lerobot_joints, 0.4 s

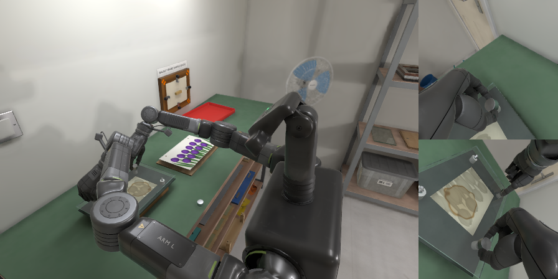R joints 98 17 -70 43 106 -78 -74, 677 -95 82, 24 2 -97, -7 100 1, 9, tips 15 30 124, 15 63 126, 6 45 63, -10 43 56, -22 42 51. L joints 106 5 -92 53 59 -105 126, 674 106 82, 23 -4 -97, -19 -98 0, 10, tips 15 -29 124, 15 -64 125, 7 -45 62, -10 -43 56, -22 -42 51. Torso joints 195. Base. Camera 46 434 652, 40 -77 -50, -88 -47 1
{"right_j1.pos": 98.0, "right_j2.pos": 17.5, "right_j3.pos": -70.0, "right_j4.pos": 43.0, "right_j5.pos": 105.9, "right_j6.pos": -78.2, "right_j7.pos": -74.4, "right_grip.pos": 9, "right_thumb_x.pos": 15.5, "right_thumb_y.pos": 30.4, "right_thumb_z.pos": 124.4, "right_index_x.pos": 15.1, "right_index_y.pos": 63.4, "right_index_z.pos": 125.7, "right_middle_x.pos": 6.5, "right_middle_y.pos": 45.1, "right_middle_z.pos": 62.7, "right_ring_x.pos": -9.9, "right_ring_y.pos": 42.9, "right_ring_z.pos": 55.7, "right_little_x.pos": -22.1, "right_little_y.pos": 42.2, "right_little_z.pos": 50.7, "left_j1.pos": 105.9, "left_j2.pos": 4.5, "left_j3.pos": -92.2, "left_j4.pos": 53.4, "left_j5.pos": 59.0, "left_j6.pos": -105.1, "left_j7.pos": 126.2, "left_grip.pos": 10, "left_thumb_x.pos": 15.2, "left_thumb_y.pos": -29.5, "left_thumb_z.pos": 124.0, "left_index_x.pos": 15.1, "left_index_y.pos": -64.1, "left_index_z.pos": 125.4, "left_middle_x.pos": 6.7, "left_middle_y.pos": -44.8, "left_middle_z.pos": 62.4, "left_ring_x.pos": -10.5, "left_ring_y.pos": -42.8, "left_ring_z.pos": 55.8, "left_little_x.pos": -22.1, "left_little_y.pos": -41.8, "left_little_z.pos": 51.0, "t1.pos": 195.0, "forward.pos": 0.0, "left.pos": 0.0, "turn_left.pos": 0.0}

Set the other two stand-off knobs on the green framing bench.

{"right_j1.pos": 98.4, "right_j2.pos": 17.1, "right_j3.pos": -70.0, "right_j4.pos": 42.4, "right_j5.pos": 105.8, "right_j6.pos": -78.5, "right_j7.pos": -74.4, "right_grip.pos": 0, "right_thumb_x.pos": 15.3, "right_thumb_y.pos": 44.1, "right_thumb_z.pos": 120.4, "right_index_x.pos": 17.6, "right_index_y.pos": 48.7, "right_index_z.pos": 120.9, "right_middle_x.pos": 6.5, "right_middle_y.pos": 45.2, "right_middle_z.pos": 62.8, "right_ring_x.pos": -10.0, "right_ring_y.pos": 42.3, "right_ring_z.pos": 56.0, "right_little_x.pos": -21.8, "right_little_y.pos": 42.2, "right_little_z.pos": 50.6, "left_j1.pos": 106.2, "left_j2.pos": 4.4, "left_j3.pos": -92.1, "left_j4.pos": 53.0, "left_j5.pos": 59.1, "left_j6.pos": -105.2, "left_j7.pos": 125.7, "left_grip.pos": 0, "left_thumb_x.pos": 16.3, "left_thumb_y.pos": -33.3, "left_thumb_z.pos": 123.0, "left_index_x.pos": 16.1, "left_index_y.pos": -57.5, "left_index_z.pos": 123.3, "left_middle_x.pos": 6.7, "left_middle_y.pos": -44.8, "left_middle_z.pos": 64.9, "left_ring_x.pos": -10.5, "left_ring_y.pos": -42.8, "left_ring_z.pos": 57.4, "left_little_x.pos": -21.1, "left_little_y.pos": -40.8, "left_little_z.pos": 52.0, "t1.pos": 195.0, "forward.pos": 0.0, "left.pos": -0.1, "turn_left.pos": 0.0}
